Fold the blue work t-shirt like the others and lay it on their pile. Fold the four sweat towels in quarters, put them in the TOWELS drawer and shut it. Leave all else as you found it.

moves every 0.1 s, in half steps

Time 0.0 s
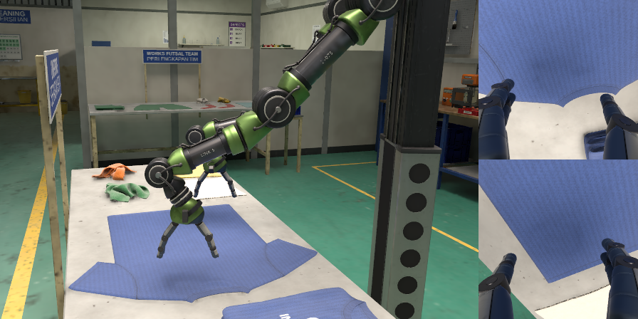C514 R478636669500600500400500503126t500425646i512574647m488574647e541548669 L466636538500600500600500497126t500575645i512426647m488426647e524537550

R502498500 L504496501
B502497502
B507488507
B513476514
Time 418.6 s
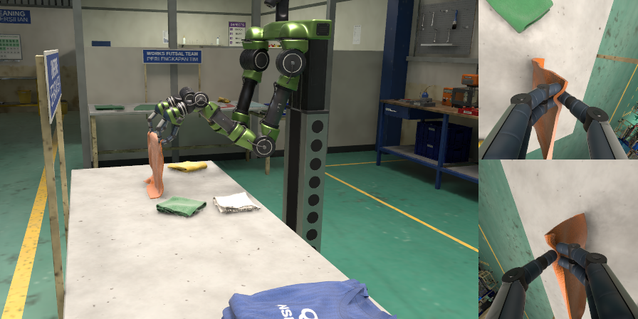C514 R400599787456589485587546519000t500490645i512505647m488505647e499604841 L418598734456589485419454465000t500505646i512496647m488494648e530605751

R555544519501500494500 L554544517502500492500
R555544519501500494500 L556544517
R555542519501500494500 L555544519503500495500
R553544519502500492500 L555546519503500495500
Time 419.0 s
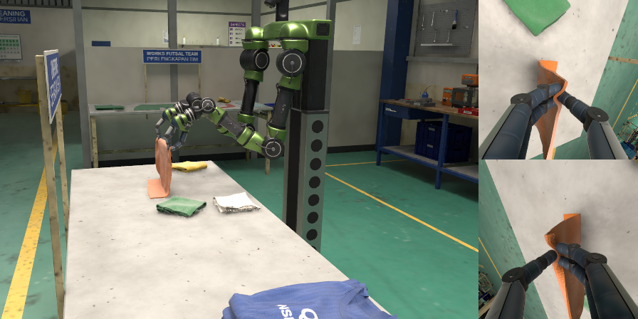C514 R409607790459590486588543519000t500490645i512505647m488505647e507607847 L428606737459590486417457464000t500505646i512496647m488494648e540607752

R553544519502500492500 L553544519502500492500
R551546518504500493500 L554546517502500492500
R551548518504500493500 L552546516502500492500
R551546518 L552546516502500492500
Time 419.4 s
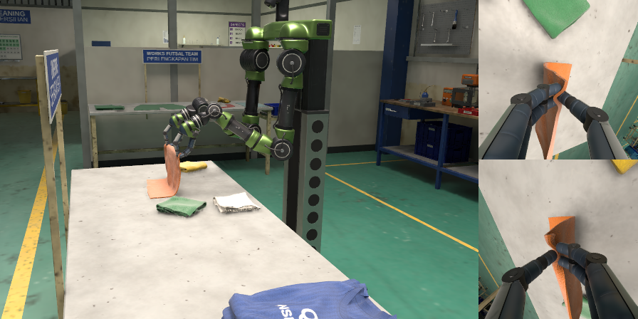C514 R418615793463592487590539520000t500490645i512505647m488505647e515608853 L437615740463592487415461464000t500505646i512496647m488494648e550608752

R551546518501500494500 L549546518504500493500
R549546518502500492500 L549546518504500493500
R549546518502500492500 L551546518
R549546518504500493500 L551546518501500494500
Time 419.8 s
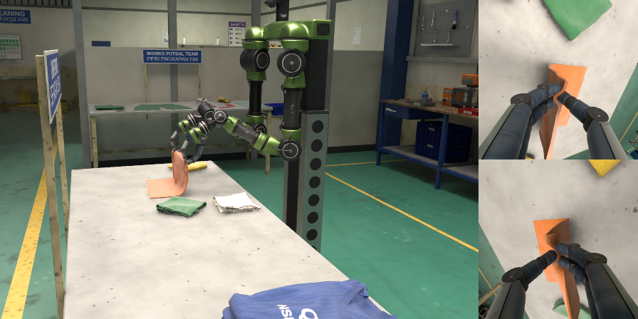C514 R427623796467594488591535520000t500490645i512505647m488505647e523608859 L445623743467594489414465463000t500505646i512496647m488494648e559608752

R551546518504500493500 L552546516502500492500
R551546518504500493500 L552546516502500492500
R552546516502500492500 L552546516502500492500
R552546516501500494500 L551544518502500492500
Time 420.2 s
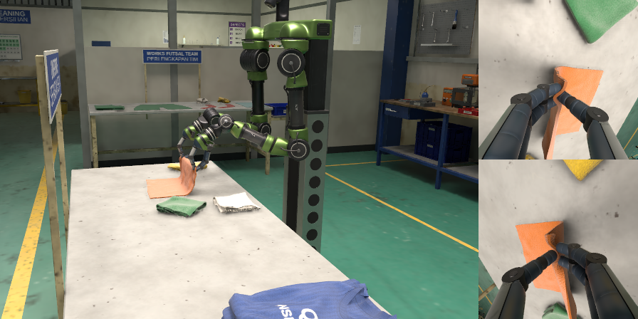C514 R435631799471595490593531521000t500490645i512506647m488505647e529607865 L454631746471595490412469463000t500505646i512496647m488494648e568607751

R551544518502500492500 L551544518504498493500
R551544518502500492500 L551544518504500493500
R551544518502500490500 L552546516504500493500
R551546518504500491500 L552544516502500490500
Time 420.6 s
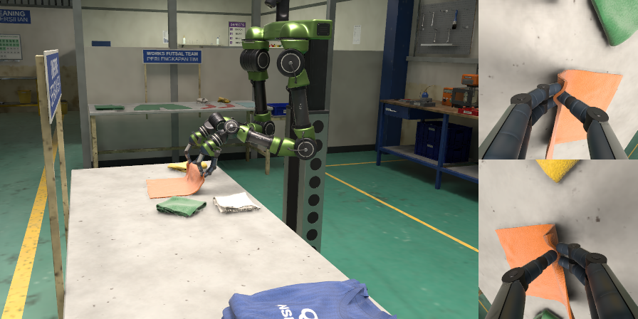C514 R444639802475596491594526521000t500490645i512506647m488505647e534606871 L462639749475596492411473462000t500505646i512496647m488494648e576606749

R551544518504500491500 L552544516502500490500
R549542518504500493500 L549542518502500490500
R547540517502500492500 L548540515502500492500
R546536515502500492500 L546536515504500493500
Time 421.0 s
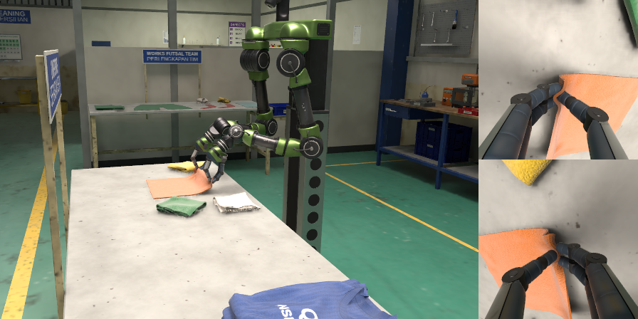C514 R453647805480598493595521522000t500490645i512506647m488505647e538604877 L471646752480598493410479462000t500505646i512496647m488494648e583604747

R542532514502500492500 L542532514504500493500
R540530514502500492500 L538530513504500493500
R536526513504500491500 L534526512502500490500
R532524512504500491500 L534524512502500490500
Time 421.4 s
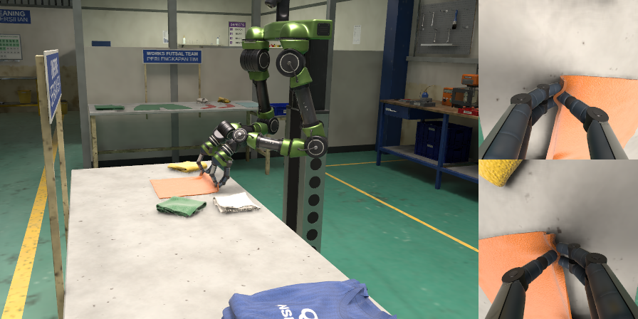C514 R460652808484599494596517522000t500490645i512506647m488505647e540603881 L478652754484599495409483462000t500505646i512496647m488494648e587603745

R528520511504500491500 L530520511502500490500
R526518510502500490500 L527518508504500491500
R523514507502500490500 L523516507504500493500
R519512507502500492500 L519512507504500493500
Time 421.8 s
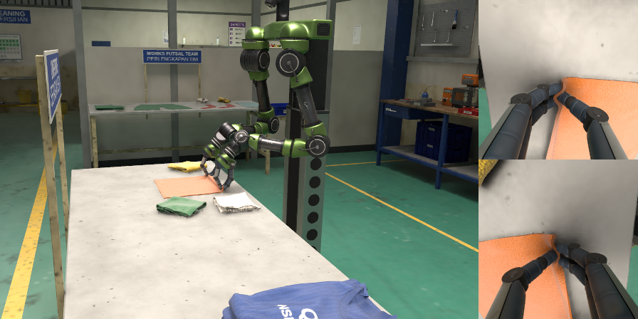C514 R464655809490599496597511522000t500490645i512506647m488505647e541602883 L483655756489599497408489461000t500505646i512496647m488494648e588602744

R513508505 L513508505
L508504502
hold
hold
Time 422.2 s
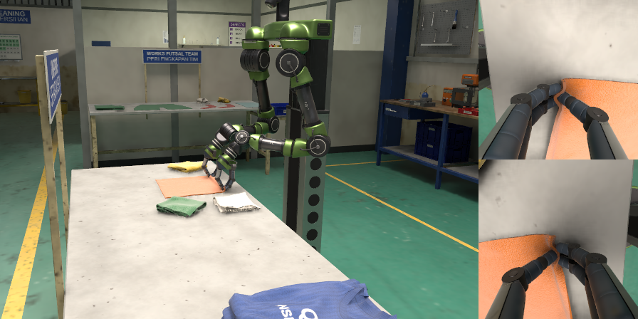C514 R466656810492600497597509522000t500490645i512506647m488505647e541602883 L484656756491600497408491461000t500505646i512496647m488494648e589602743

hold
R504500501t500525486i500479489m500479489 L504502501t500473483i500520489m500522488
R506498501t500514492i500490494m500491494 L506502501t500485490i500509494m500511493
R508498502t500492499i500512499m500513499 L508500502t500510498i500487499m500488498
R508498502t500476501i500522500m500523500 L508500502t500525499i500476500m500478499
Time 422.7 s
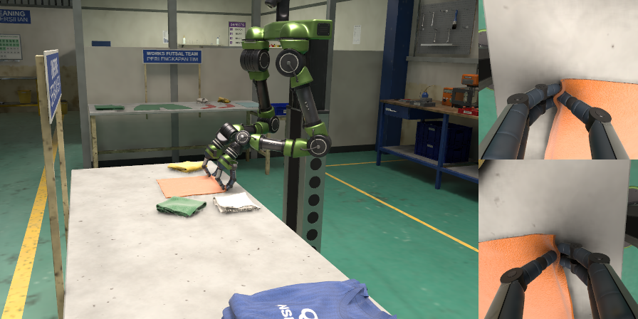C514 R467656810492600497597509522005t500488643i512510646m488510646e541602884 L485656756492600497408491461001t500508644i512491645m488490646e589601743

R508498502t500472501i500523500m500524500 L507498504t500526501i500476501m500477500
R508498500i500523500m500522500 L507498504t500525501i500476501m500477501
R508498500t500491500i500513500 L507496504t500513500i500487500m500487500
R510498502t500499500m500506500 L507498504t500506500
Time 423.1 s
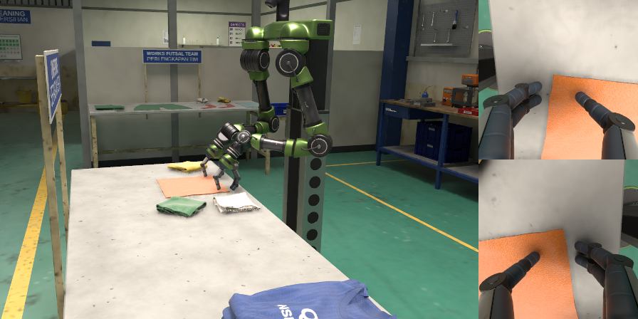C514 R468656810492600497597509522054t500463645i512534647m488534646e541601885 L486656757492600497408491461053t500536645i512466647m488466647e590601742

R510496502i500502500 L507496504t500501500i500498500m500498500
R508496502 L507498504
R508496502 L509498504
R508498502 L509498504
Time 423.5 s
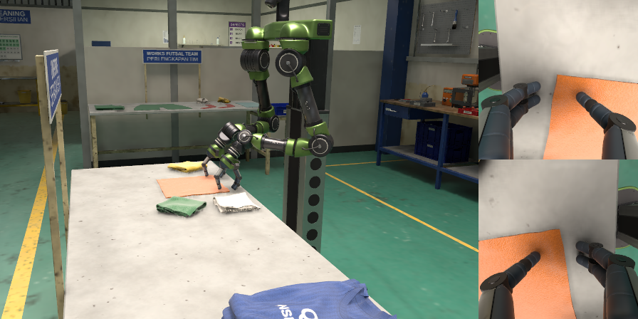C514 R469655811492600497597509522054t500464645i512535647m488535646e541601886 L488655758492600497408491461054t500536645i512465647m488465647e591601741

R510498502 L509498504
R510498502 L508496502
R508498502 L508498502
R508498502 L508498502
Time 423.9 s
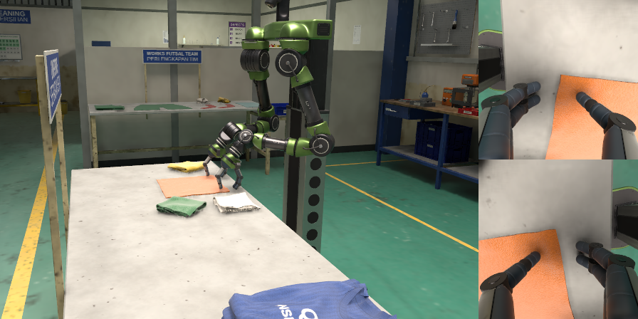C514 R471655811492600497597509522054t500464645i512535647m488535646e541600887 L489655758492600497408491461054t500536645i512465647m488465647e592600740

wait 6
R500500500 L500500500
hold
hold
R498492500 L500490500
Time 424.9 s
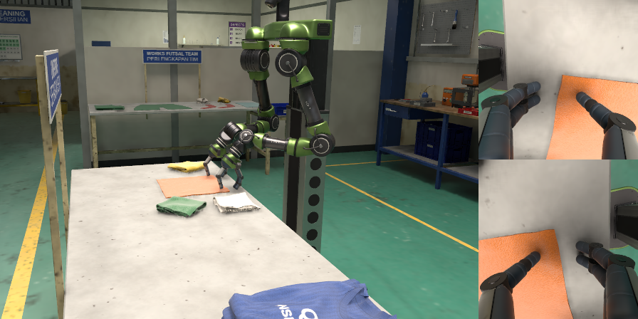C514 R471655811492600497597509522054t500464645i512535647m488535646e541600888 L489655758492600497408491461054t500536645i512465647m488465647e592600740

R498480501 L500480498
R498468501500498498500 L499468498500502498500
R498460501 L497460497
R492458500503496497500 L490456498501504496500
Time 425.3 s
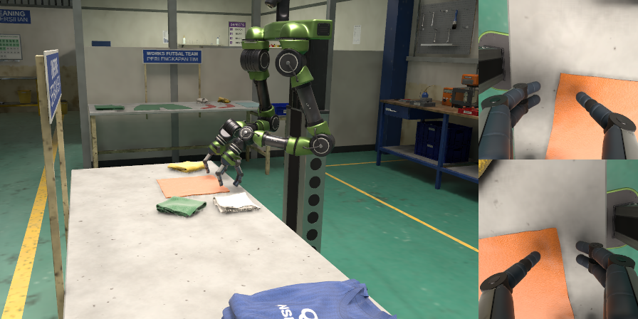C514 R471651811492600497597508523054t500464645i512535647m488535646e542600887 L489651758492600498408492462054t500536645i512465647m488465647e592600741

R484456496503496497500 L482456496501504496500
R471460493503494497500 L469458493501504496500
R455462489501494496500 L456462487501504496500
R444468485501494496500 L442468484501504496500
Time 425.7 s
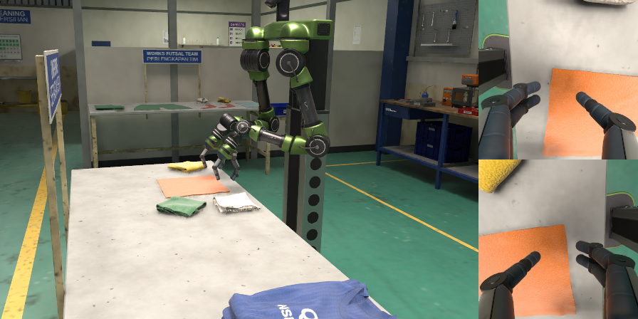C514 R466644810494600498596506526054t500464645i512535647m488535646e541603881 L485643757494600498407494464054t500536645i512465647m488465647e587603744

R436474483501494496500 L436474483501504496500
R436482483 L436482483501504496500
R440488484503496497500 L438490483
R442492484 L440494484500502498500
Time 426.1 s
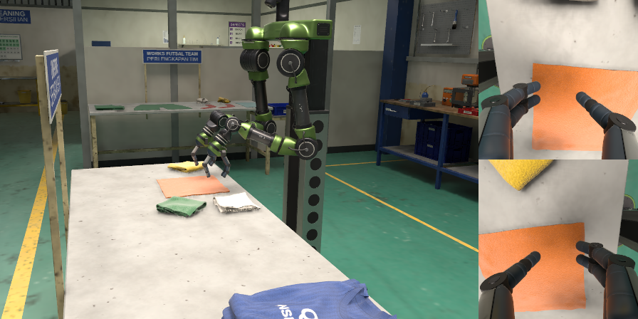C514 R456640807497600499596503529054t500464645i512535647m488535646e535606871 L474640754497600499406497466054t500536645i512465647m488465647e575606749

R442494484500496498500 L442496484
R442496484500496498500 L442496484500502498500
R442496484500496498500 L442496484500502498500
R448496486 L446496485
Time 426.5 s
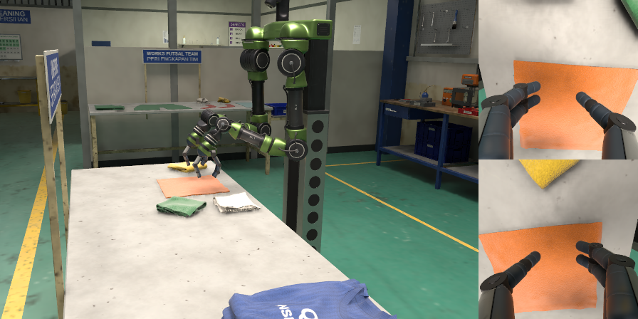C514 R445640804499600499595501531054t500464645i512535647m488535646e527608862 L463640751498600500406498467054t500536645i512465647m488465647e564608751

R453496489500498498500 L452496487500500498500
R463498491 L462496489500500498500
R471498493 L471498491
L484498496
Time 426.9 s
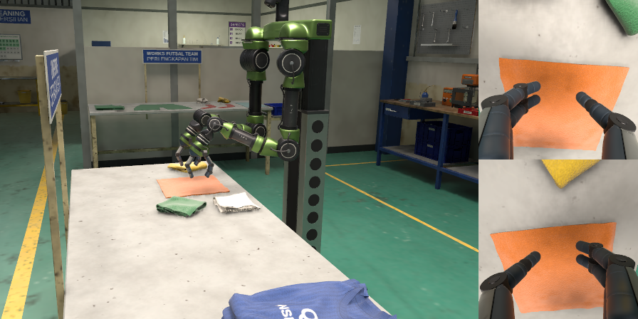C514 R438639803500600500595500532054t500464645i512535647m488535646e521608857 L456639749500600500405500467054t500536645i512465647m488465647e555608752

L492498498
R500498500
hold
hold
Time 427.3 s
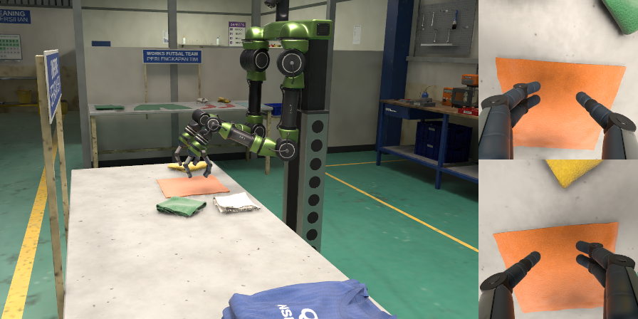C514 R437639802500600500595500532054t500464645i512535647m488535646e521608857 L455639749500600500405500467054t500536645i512465647m488465647e554608752

R502512499 L502512499
R502528499 L504528499
R503544497 L505544497
R505554497 L505554495
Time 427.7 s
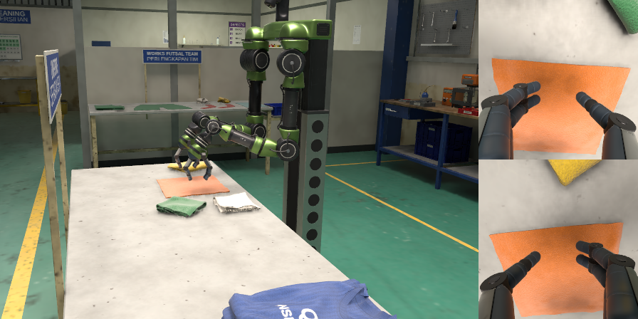C514 R437643802500600500595500532054t500464645i512535647m488535646e521608857 L455643748500600500405500467054t500536645i512465647m488465647e555608752

R505560497 L505560495
R505562497 L505560495
R503556497 L505554495
R503546497 L505546497
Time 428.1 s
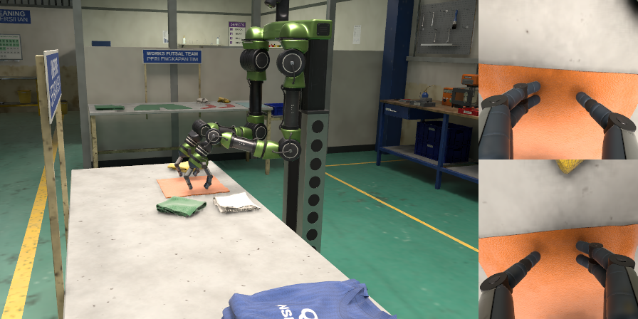C514 R437654801500600500595500532054t500464645i512535647m488535646e523608858 L455653747500600500405500467054t500536645i512465647m488465647e558608752

R502528499 L504528499
hold
L502506500
hold
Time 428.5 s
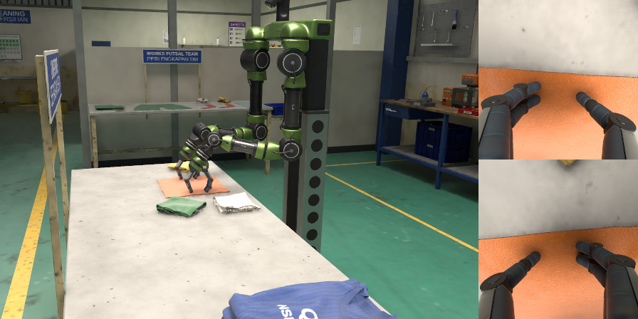C514 R438657801500600500595500532054t500464645i512535646m488534646e523608859 L456656747500600500405500467054t500536645i512466646m488465646e558608752

Rm500501501
Rt500500501
Rt500505500i500495500m500496500 Lt500495500i500505500m500505500
Rm500495500
Rt500505500 Lt500495500
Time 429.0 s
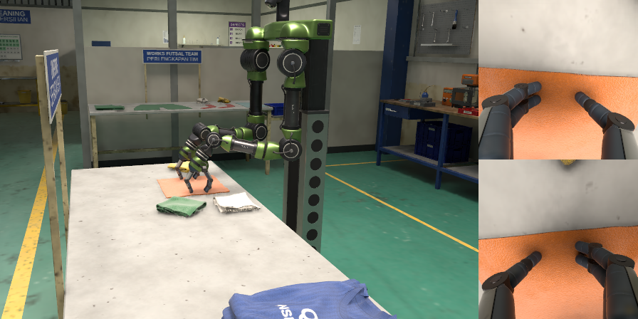C514 R438657801500600500595500532049t500467645i512533646m488533646e523608859 L456656747500600500405500467049t500533645i512467646m488467646e558608752

Rt500505500i500496500m500496500 Lt500495500i500504500m500505500
Rt500505500i500496500m500496500 Lt500495500i500504500
Rt500505500m500496500 Lt500495500i500504500m500504500
Rt500505500i500496500m500496500 Lt500495500i500504500m500504500
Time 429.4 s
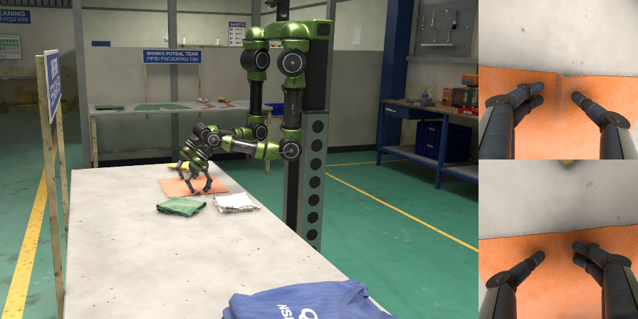C514 R438657801500600500595500532041t500472645i512529646m488529646e523608859 L456657747500600500405500467041t500528645i512471646m488471646e558608752

Rt500505500m500496500 Lt500495500i500504501m500504501
Rt500505500i500496500m500496500 Lt500495500i500504501m500504501
Ri500496501m500496501 Lt500495500i500504500m500504500
Rt500504501m500496501 Lt500495500i500505500m500505500
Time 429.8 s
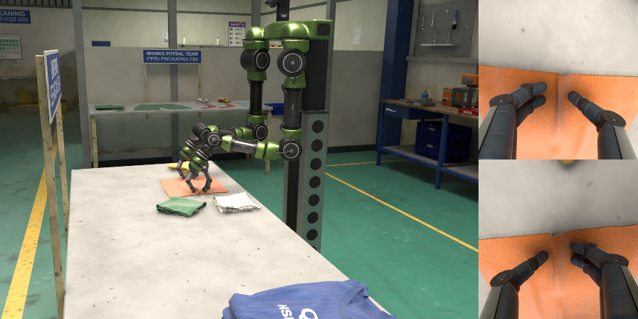C514 R438657801500600499595501532032t500477645i512525646m488525646e523608859 L456656747500600500405500467031t500523645i512475646m488474646e558608752

Rt500504501i500496501m500496501 Lt500495500i500505500m500505500
Rt500505500i500496500m500495500 Lt500495500
Rt500506500i500495500m500495500 Lt500495500i500504500m500504500
Rt500506500i500495500m500495500 Lt500495500i500504500m500504500
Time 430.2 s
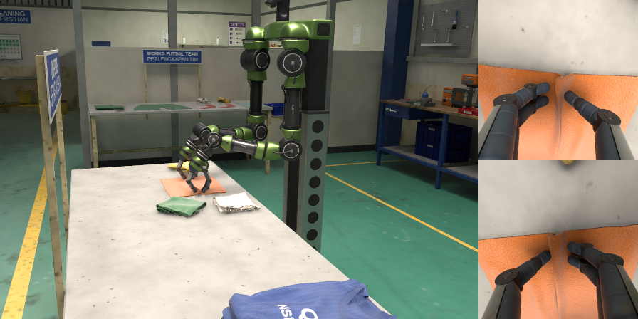C514 R437656801500600499595501532022t500482646i512521646m488520646e523608859 L456657747500600500405500467021t500517645i512480646m488479646e558608752

Rt500505500m500495500 Lt500495500
Rt500505500i500496500m500496500 Lt500495500i500503501m500503501
Rt500505500i500496500m500496500 Lt500495500i500503501m500504501
Rt500505500i500496500m500496500 Lt500495500i500504500
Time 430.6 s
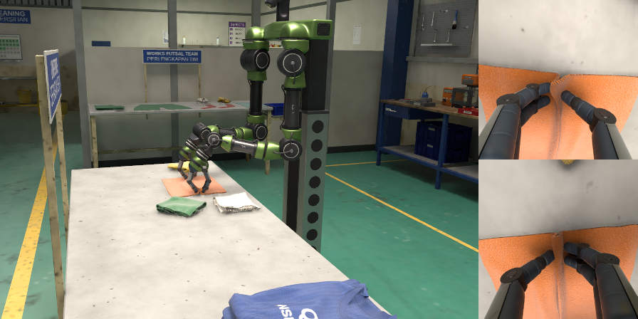C514 R437656801499600499595501532011t500488645i512516646m488515646e523608859 L455656747500600500405500467014t500512645i512482647m488481647e558608752

Rt500505500i500496500m500496500 Lt500495500i500505500m500505500
Rt500505500i500496501m500496501 Lt500495500i500505500m500506500
Rt500505500m500496501 Lt500495500i500505500m500505500
Rt500500499i500495500m500495500 Lt500495500i500505500m500505500
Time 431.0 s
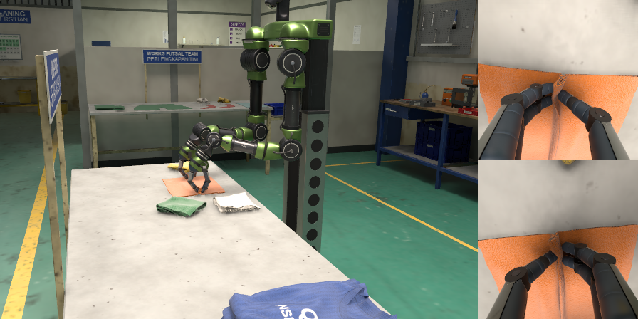C514 R437656801499600499595501532005t500492646i512514647m488512647e523608859 L455656747500600500405500467004t500507646i512487647m488486647e558608752

Rt500500499i500494499m500494499 Lt500494500i500505500m500506500
Ri500493499m500493499 Lt500499500i500506500
Lt500497499i500502499m500503499
Rt500501500i500497500m500499500 Lt500486494i500510496m500511496
Rt500511496i500492497m500493497 Lt500477487i500517492m500518492
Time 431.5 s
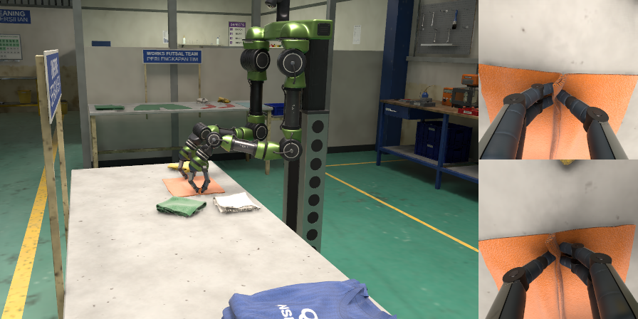C514 R438656801499600499595501532003t500489646i512510647m488509647e523608859 L456656747499600500405499467000t500505646i512488647m488487647e558608752

Rt500520490i500485493m500485493 Lt500472482i500523489m500523489
Rt500527484i500479489m500479489
Ri500480490 Li500522490
Lm500521490
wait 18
R501494502 L502494500
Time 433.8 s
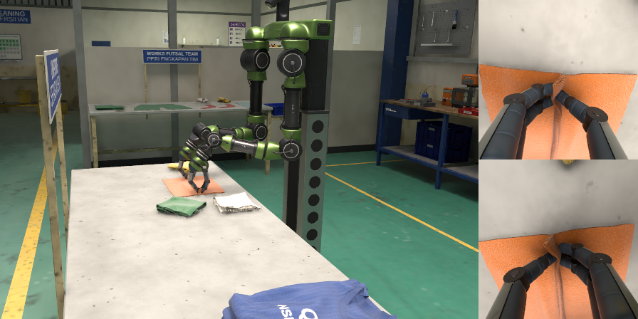C514 R437657801499600499595501532000t500491645i512509646m488507646e523608859 L455656747499600500405499467000t500504645i512489646m488489646e558608752

R501482502 L504482501
R501464502 L504464501
R502448500 L504448501
R504436501 L504434501
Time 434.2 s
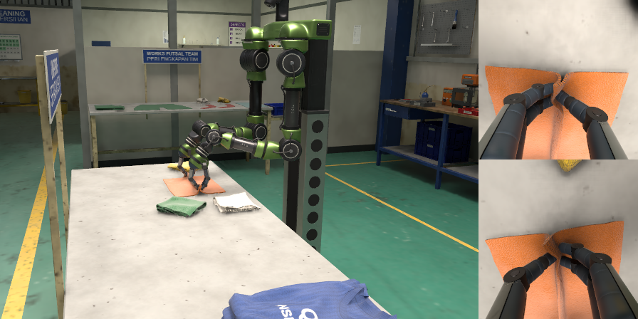C514 R437652801500600500595500532000t500492645i512509646m488507646e523608858 L456652747500600500405500467000t500504645i512489646m488489646e558608752

R504430501 L504430501
R503428503 L504428501
R503428503 L506430501
R507432504502500499500 L508432502500500498500
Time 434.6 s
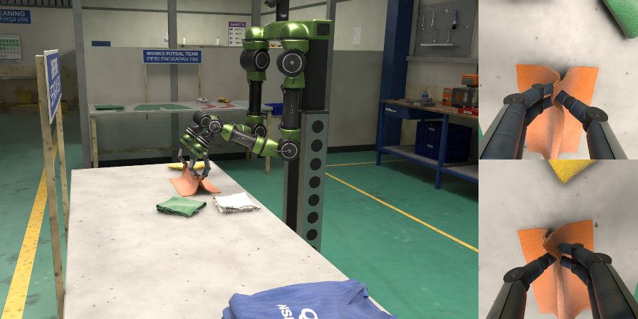C514 R438640801500600499595501532000t500492645i512509646m488507646e521608857 L456640747499600500405499467000t500504645i512489646m488489646e556608752

R511434505503500497500 L513434505501500496500
R521436507501500494500 L521436507501500494500
R529438509502500492500 L532438512502500492500
R540440514502500492500 L542440514502500492500
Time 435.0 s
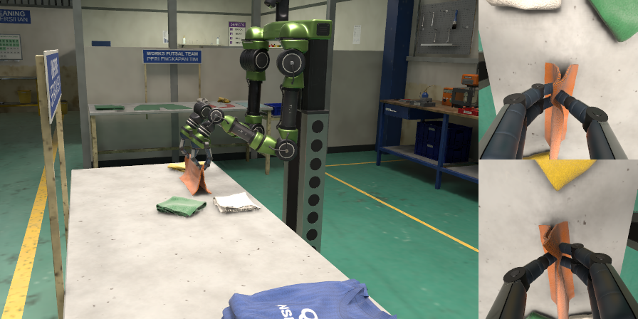C514 R441629802502600500595498532000t500492645i512509646m488507646e519608855 L459629748502600501405502467000t500504645i512489646m488489646e553608752

R547442517504500493500 L547442517502500492500
R551448518504500493500 L550448516502500492500
R549456518 L550456516504500493500
R542466514501500494500 L544466515
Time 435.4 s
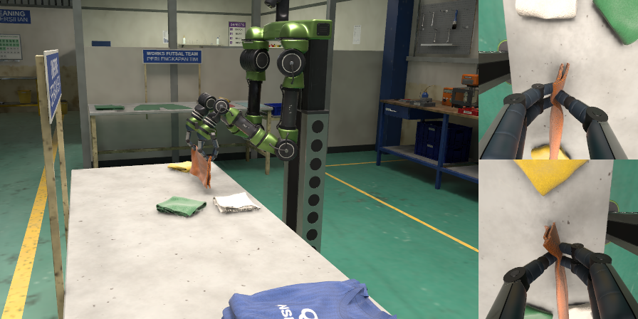C514 R449620805506600502595494532000t500492645i512509646m488507646e519608856 L467619751506600502406506467000t500504645i512489646m488489646e554608752

R534474512501500494500 L534474512501500496500
R523484507 L521484507
hold
L504498501500500498500
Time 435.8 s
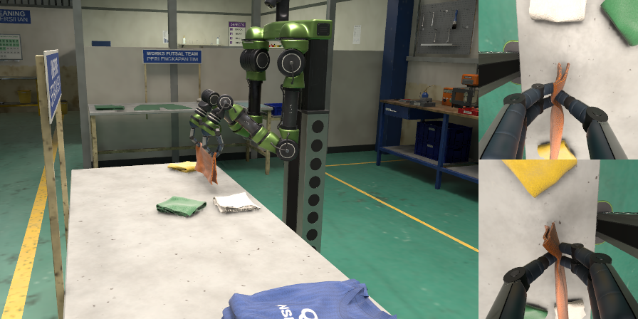C514 R453616807508600503594492532000t500492645i512509646m488507646e520608856 L472616752508600502406508467000t500503645i512489647m488489646e555608752

hold
hold
hold
hold
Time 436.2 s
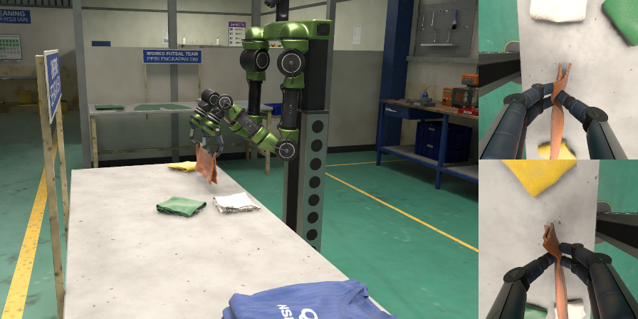C514 R453616807508600503594491532000t500492645i512509646m488507646e520608856 L472616752508600503406509467000t500503645i512489647m488489646e554608752

hold
hold
hold
hold
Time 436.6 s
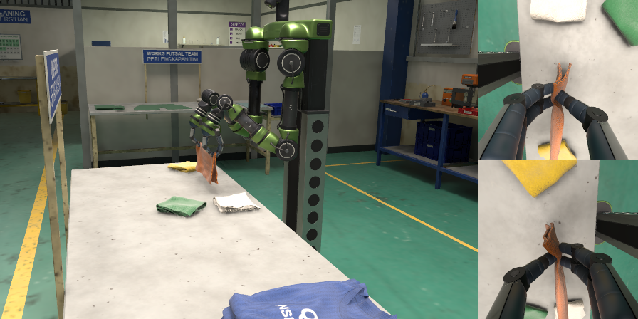C514 R453616807508600503594491532000t500492645i512509646m488507646e520608856 L472616752508600503406509467000t500503645i512489647m488489646e554608752

hold
hold
R507498504 L507500504t500475484
R513498505500500498500 L513500505500500498500
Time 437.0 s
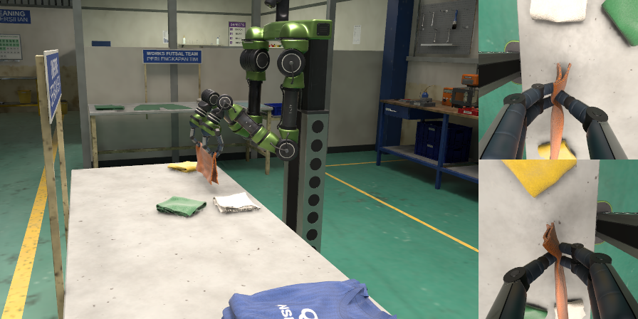C514 R453616807508600503594491532000t500492645i512509646m488507646e520608856 L472616752508600503406509467000t500503645i512489647m488489646e555608752

R519500507501500496500 L521500507501500496500
R523500507503502495500 L523498507501500494500
R527500508503502495500 L527500508501500494500
R529500509503502495500 L528500511503500495500
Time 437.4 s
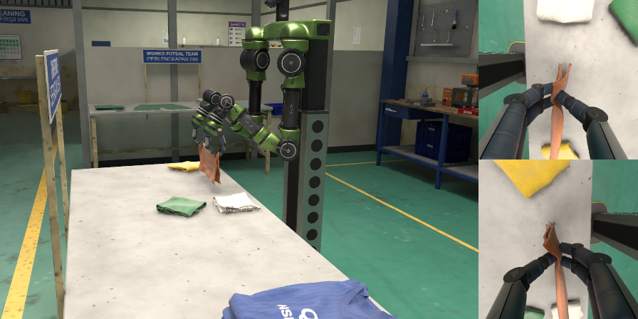C514 R457616808511599504594488531000t500492645i512509646m488507646e521608857 L475616754511599503406512467000t500503645i512489647m488489646e556608752

R530502511502502492500 L532502512504500493500
R534504512502502490500 L534504512504500491500
R540510514503500488500 L538510513503500488500
R542516514505500487500 L540516514505500487500
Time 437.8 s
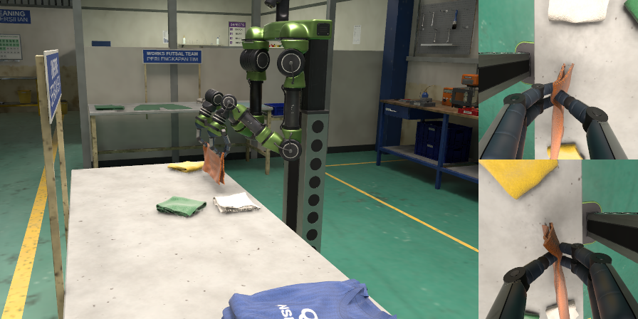C514 R462617810516599505594483530000t500492645i512509646m488507646e523608859 L481617756516599506407517468000t500503645i512489647m488489646e559608752

R530524511506500485500 L530524511506502485500
R515528506506500483500 L517528506506500483500
R492534498506500483500 L495534497506500483500
R475536492506500483500t500524486 L476536490506500483500
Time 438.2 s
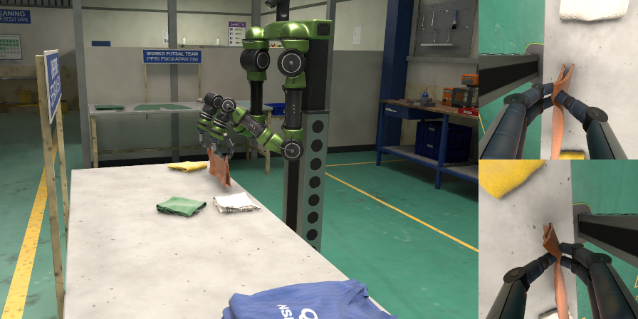C514 R466622811525596509592473530000t500492645i512509646m488507646e524608859 L485622757525596509409527469000t500503645i512489647m488489646e560608751

R466536488506500483500 L466536488506500483500
R462534487506500485500 L462536487506500485500
R462534487506500485500 L462534487506500485500
R464532487505500487500 L464532487505500487500
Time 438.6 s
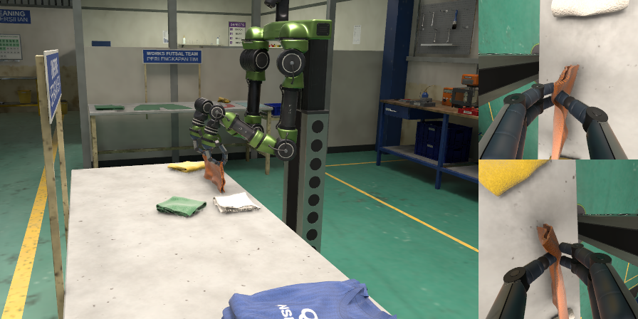C514 R459628809535593512588463529000t500492644i512509646m488508646e517608854 L478628755535593512412537470000t500503645i512489647m488489646e552608752

R466532488505500487500 L464530487503500486500
R464530487503500486500 L464530487503500486500
R464530487504500484500 L464530487505500487500
R462530487506500485500 L464530487505500487500
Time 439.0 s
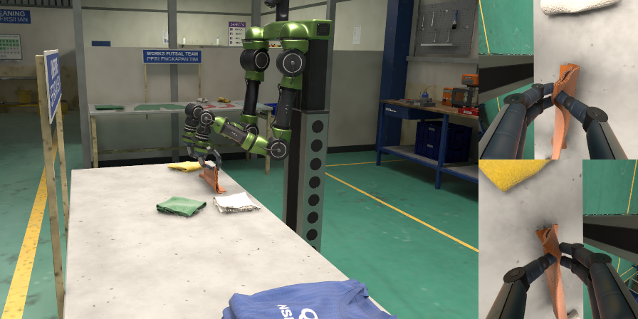C514 R453634807543589515585454528000t500492644i512509646m488508646e510607849 L472634752543589515416546471000t500503645i512489647m488489646e543607752

R462530487505500487500 L464530487505500487500
R464530487505500487500 L464532487505500487500
R464532487503500486500 L464532487505500487500
R465532490505502487500 L464532487503500486500
